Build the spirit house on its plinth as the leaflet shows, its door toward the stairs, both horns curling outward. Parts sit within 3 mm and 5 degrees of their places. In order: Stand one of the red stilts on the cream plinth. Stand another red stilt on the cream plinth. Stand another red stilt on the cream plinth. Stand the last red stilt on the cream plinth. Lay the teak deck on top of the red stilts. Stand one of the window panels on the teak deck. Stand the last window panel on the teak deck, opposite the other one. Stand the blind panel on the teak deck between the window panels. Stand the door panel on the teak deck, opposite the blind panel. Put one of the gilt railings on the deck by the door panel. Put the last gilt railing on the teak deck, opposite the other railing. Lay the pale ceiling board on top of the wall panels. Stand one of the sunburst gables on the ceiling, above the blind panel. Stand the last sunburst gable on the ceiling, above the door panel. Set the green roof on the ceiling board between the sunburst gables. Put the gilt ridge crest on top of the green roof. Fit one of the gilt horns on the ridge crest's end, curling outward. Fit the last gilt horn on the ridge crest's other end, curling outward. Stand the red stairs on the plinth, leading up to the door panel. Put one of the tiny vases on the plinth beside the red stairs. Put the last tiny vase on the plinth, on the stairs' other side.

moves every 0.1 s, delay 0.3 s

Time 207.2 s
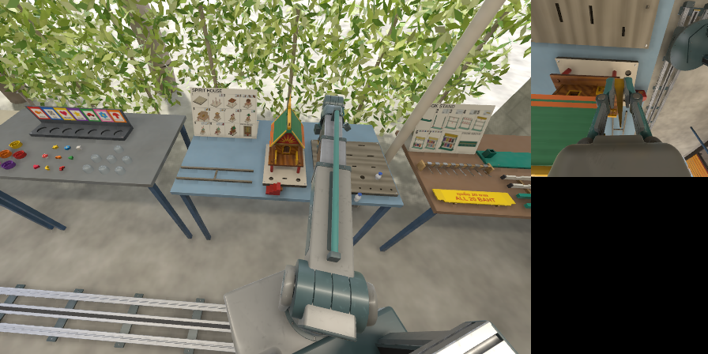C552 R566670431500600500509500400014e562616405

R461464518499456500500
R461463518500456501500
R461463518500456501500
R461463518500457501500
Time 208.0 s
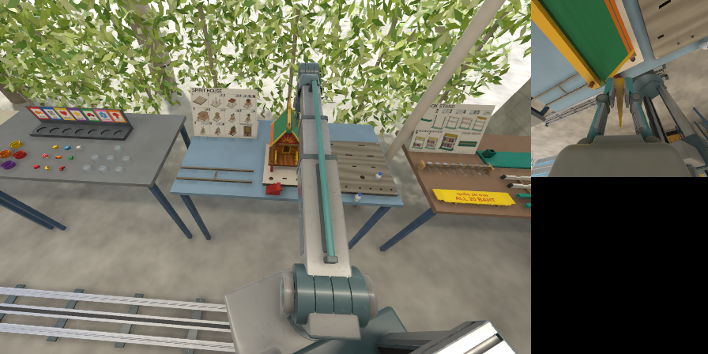C552 R539645443500600500590500456014e540595418

R489507505500487500500
R495516502
R498517501
R500511500
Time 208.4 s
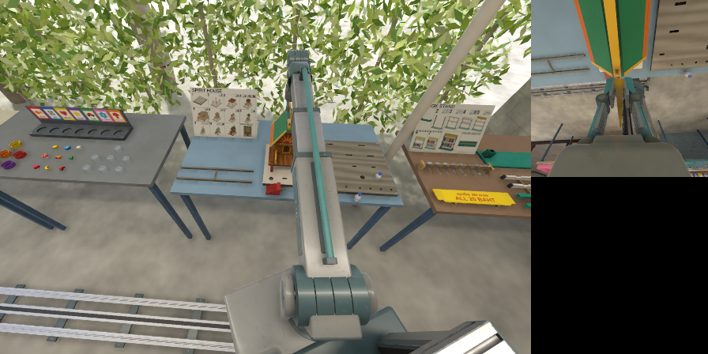C552 R530638447500600500599500490014e531587423

R500506500
hold
hold
hold
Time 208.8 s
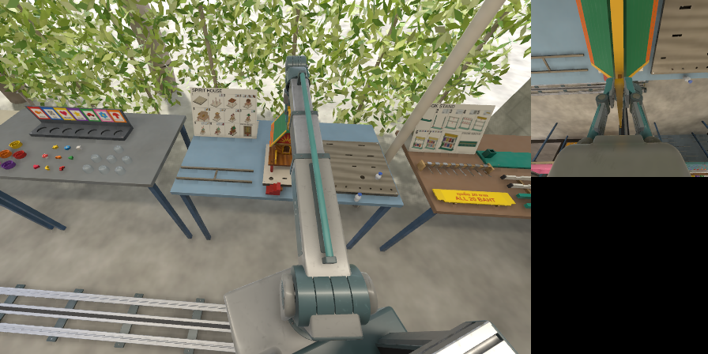C552 R529643447500600500600500493014e530591423

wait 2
R500501500
R500503500
R500505500
R500507500
R500507500
R500507500
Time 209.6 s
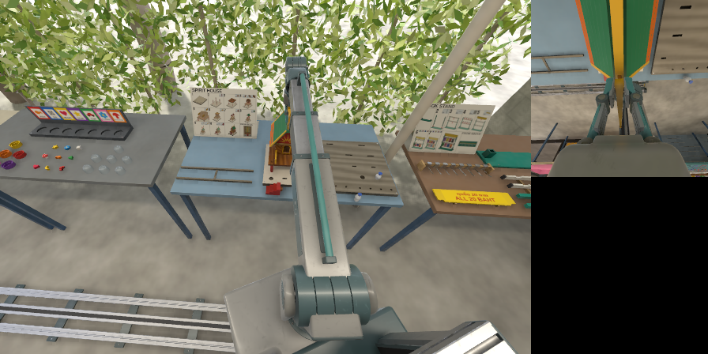C552 R529644447500600500600500492014e530592423

R500507499
R500507499
R500507500
R500507500
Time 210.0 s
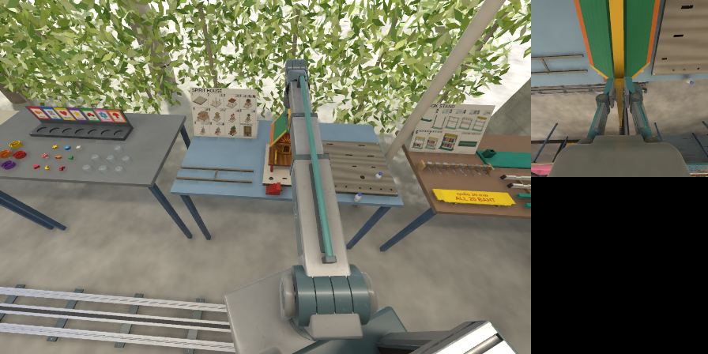C552 R529646447500600500600500492014e530594423

R500506500
R500504500
R500500500
hold
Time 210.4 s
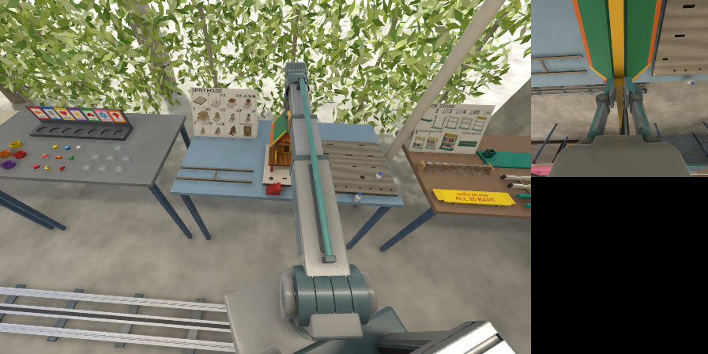C552 R529649447500600500600500492014e530596423

hold
hold
hold
hold
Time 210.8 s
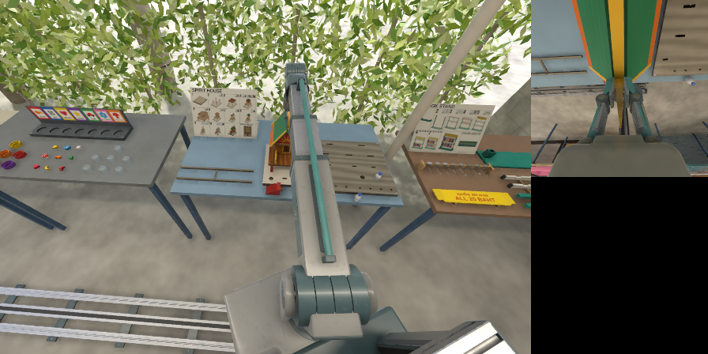C552 R529649447500600500600500492014e530596423

R500500500500500500515
hold
hold
hold
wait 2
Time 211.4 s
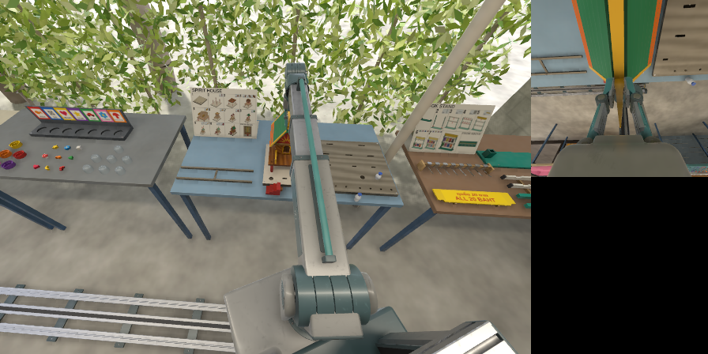C552 R529649447500600500600500492019e530596423

hold
R500494500
R500485500
R500471500
R500458500500500501539
R500455498499498499500
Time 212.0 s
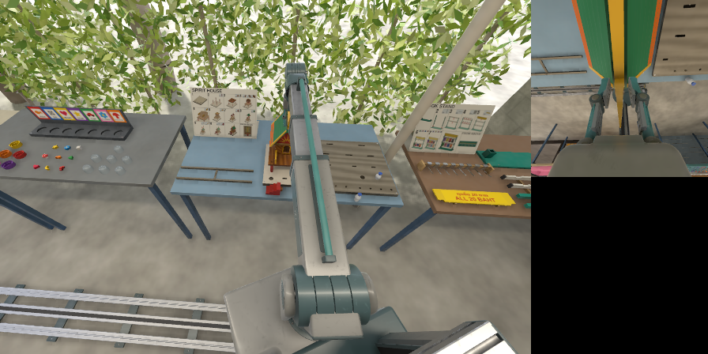C552 R529649447500600500600500492029e530596422

R498459495498494497500
R496474488496486493500
R493488481494479489500
R491498474492472486500
